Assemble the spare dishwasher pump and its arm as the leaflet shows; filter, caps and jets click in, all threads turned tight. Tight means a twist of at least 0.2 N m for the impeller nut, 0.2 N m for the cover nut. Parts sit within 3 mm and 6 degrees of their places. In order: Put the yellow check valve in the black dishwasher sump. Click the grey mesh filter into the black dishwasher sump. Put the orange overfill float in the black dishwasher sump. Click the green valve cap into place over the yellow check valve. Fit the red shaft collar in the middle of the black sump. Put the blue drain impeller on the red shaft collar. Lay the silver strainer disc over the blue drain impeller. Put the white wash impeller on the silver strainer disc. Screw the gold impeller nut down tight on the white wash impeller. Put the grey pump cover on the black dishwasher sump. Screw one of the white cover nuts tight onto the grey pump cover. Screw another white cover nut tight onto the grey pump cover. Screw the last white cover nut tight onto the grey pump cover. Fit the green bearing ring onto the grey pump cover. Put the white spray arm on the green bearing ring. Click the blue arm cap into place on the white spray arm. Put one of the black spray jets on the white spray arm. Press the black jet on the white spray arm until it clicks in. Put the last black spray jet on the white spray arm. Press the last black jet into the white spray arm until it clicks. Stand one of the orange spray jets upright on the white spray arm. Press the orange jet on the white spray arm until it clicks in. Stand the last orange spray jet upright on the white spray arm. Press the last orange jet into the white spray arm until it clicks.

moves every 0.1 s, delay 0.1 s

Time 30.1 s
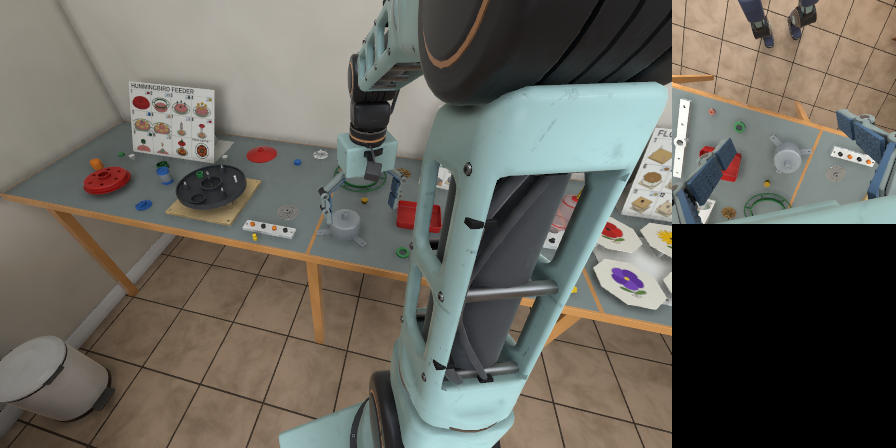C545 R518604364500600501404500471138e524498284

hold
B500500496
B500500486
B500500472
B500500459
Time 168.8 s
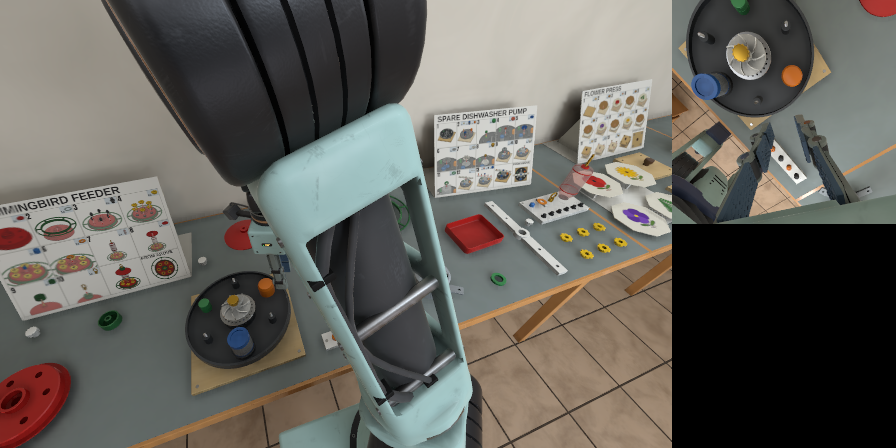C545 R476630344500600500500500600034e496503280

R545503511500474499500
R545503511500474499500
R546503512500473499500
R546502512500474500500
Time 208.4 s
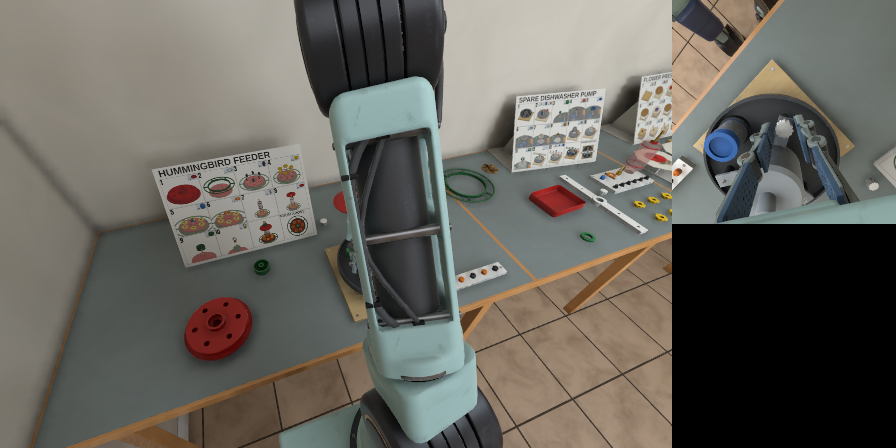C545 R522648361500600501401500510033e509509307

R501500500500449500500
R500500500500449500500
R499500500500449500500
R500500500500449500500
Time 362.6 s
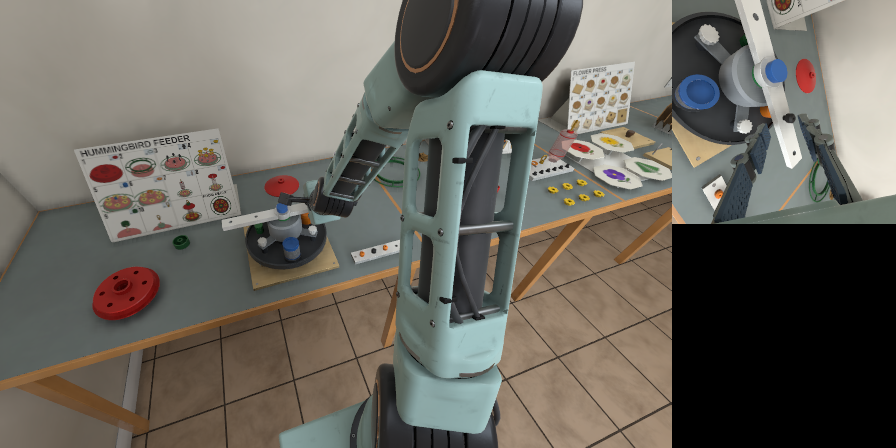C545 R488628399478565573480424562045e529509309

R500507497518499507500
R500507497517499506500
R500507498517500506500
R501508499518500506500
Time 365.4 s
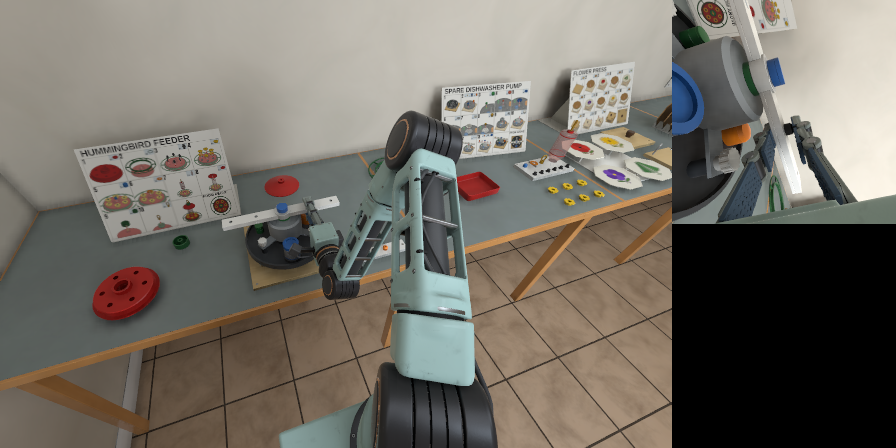C545 R485636406469500595500400500025e537555347

R500499500
hold
R500499499500500501508
hold
hold
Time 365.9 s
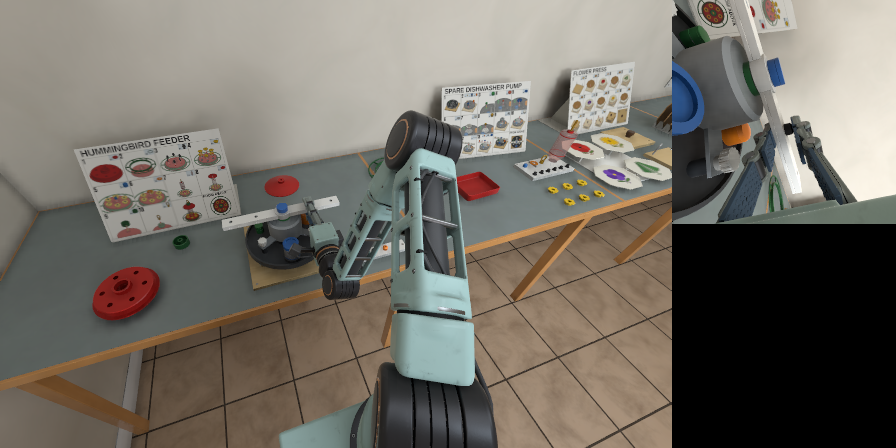C545 R485636406470500595500400500025e537555347

R500499500
hold
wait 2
R500499500500500500521
hold
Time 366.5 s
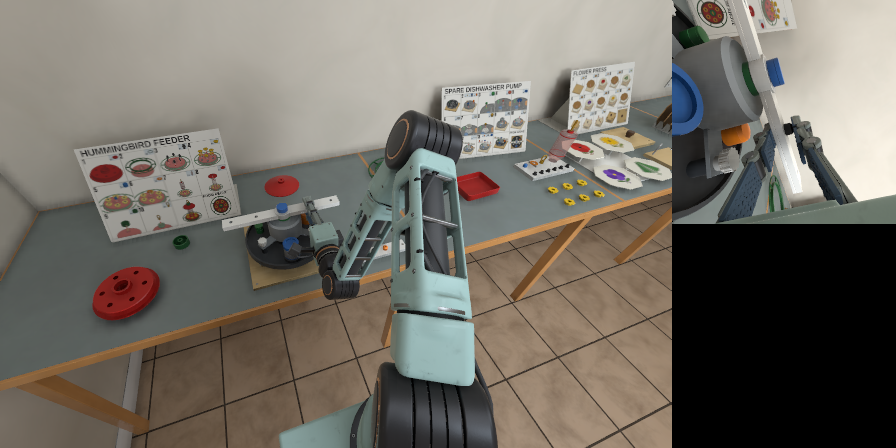C545 R485636406470500595500400500025e537554347

hold
hold
hold
hold
R501500495
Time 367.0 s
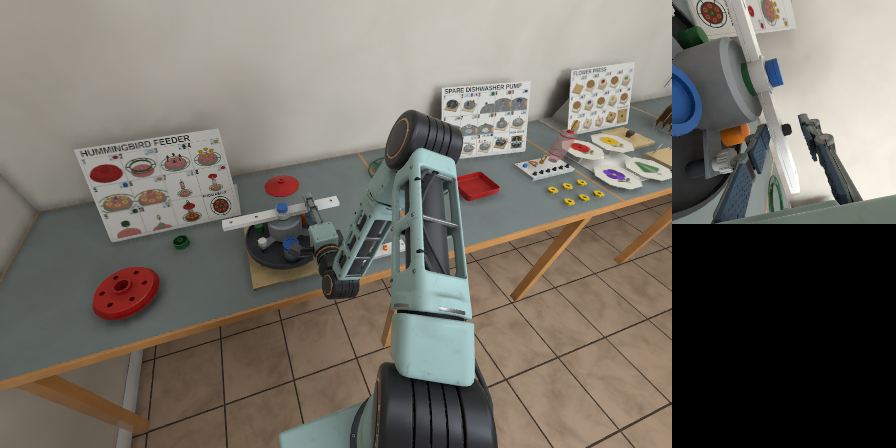C545 R485636406470500595500400500046e537554347

R504500488
R507499482499500500500
R508497478497500499500
R506495482493500497500
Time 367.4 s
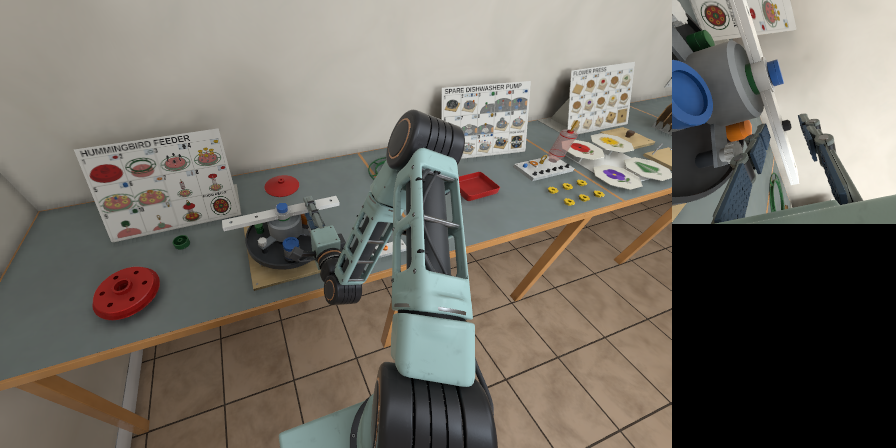C545 R487636401470501595500400501046e538554347

R503493490488500495500
R501491496484500494500
R500490498482500494500
R501490498482500494500
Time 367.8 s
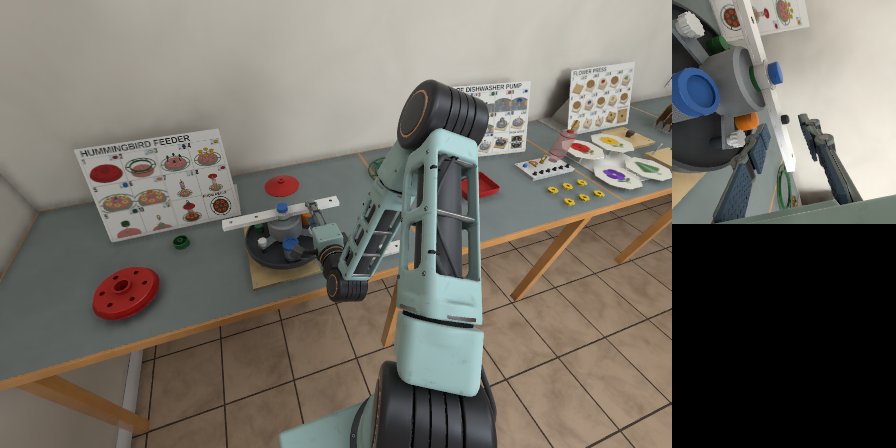C545 R488633396470518594494402517046e539538338

R501490499482500494500
R500490500482500494500
R500490501482500494500
R500489501482500494500
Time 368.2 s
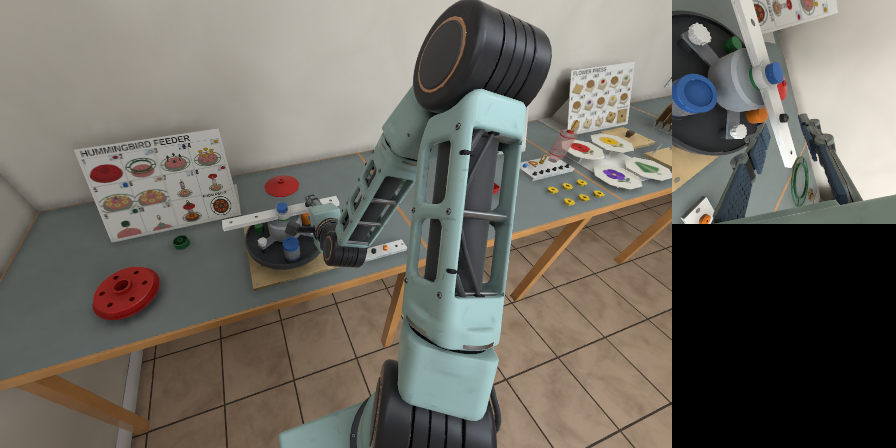C545 R488628396473544586487410542046e536516320

R500489502482500494500
R499490502483500494500
R499492502484500494500
R499492502485499494500
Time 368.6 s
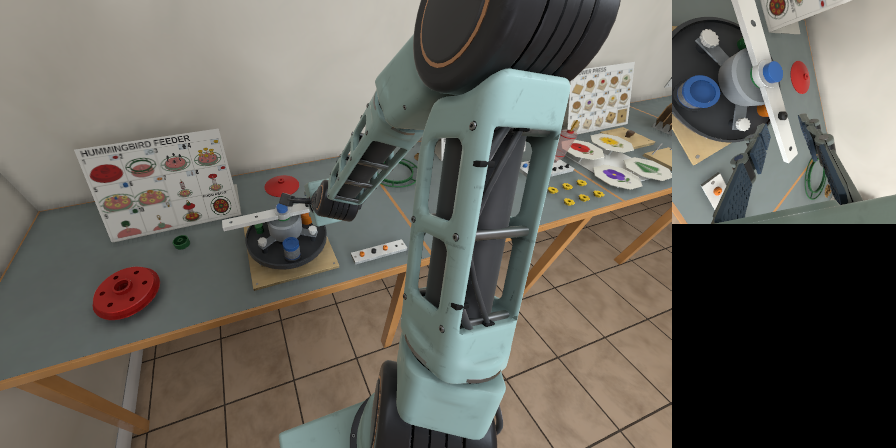C545 R488624397478567571480426564046e530506303

R498494502487499496500
R499493503490499497500
R501494503492500497500
R507496502491500496500
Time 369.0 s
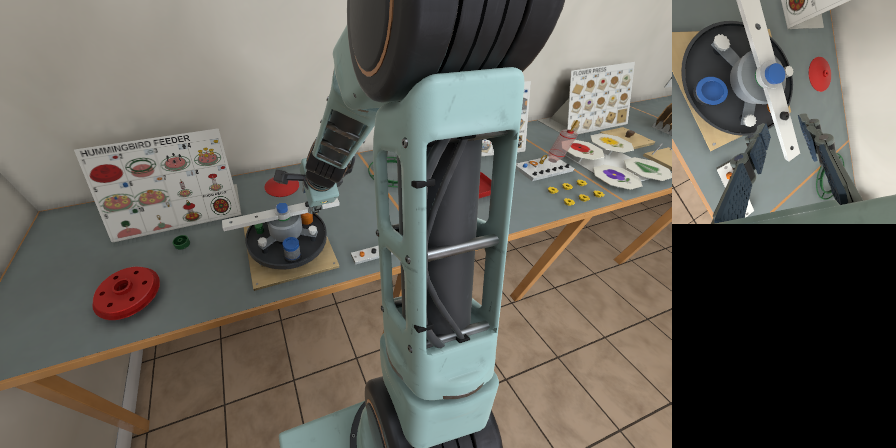C545 R488620398481580556475441576046e516503297

R518500501488498495500
R530505499485496494496
R542510498485494494500
R548514496486493494492
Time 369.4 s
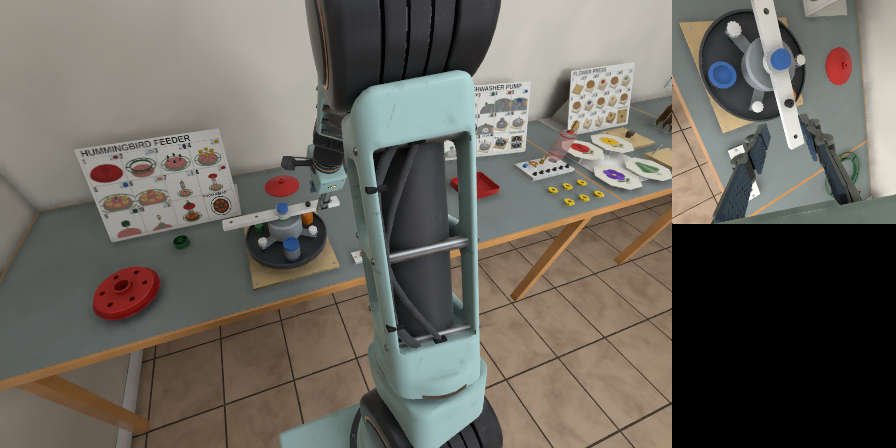C545 R495620398485590540469457585046e510505299

R550518495486492493500
R547522496486492493497
R543527497487494493500
R541532497489494494500
